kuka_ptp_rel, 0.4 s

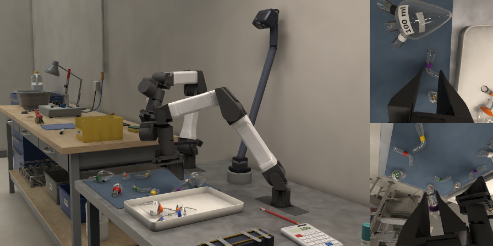R joints 23 -15 105 62 87 -22, 315 -199 1030, 40 23 -89, -69 72 -13, 18. L joints 47 35 72 77 88 33, 288 9 914, -7 3 -100, 26 97 1, 33. Camera 1057 1299 1331, -51 -85 -14, -85 52 1

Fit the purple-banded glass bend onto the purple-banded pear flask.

R: PTP_REL {A1 0.00, A2 0.00, A3 0.04, A4 -0.12, A5 0.07, A6 1.18}
R: GRIP(14.5)
L: PTP_REL {A1 0.00, A2 0.00, A3 1.25, A4 -2.55, A5 -0.22, A6 -0.32}
L: GRIP(33.1)
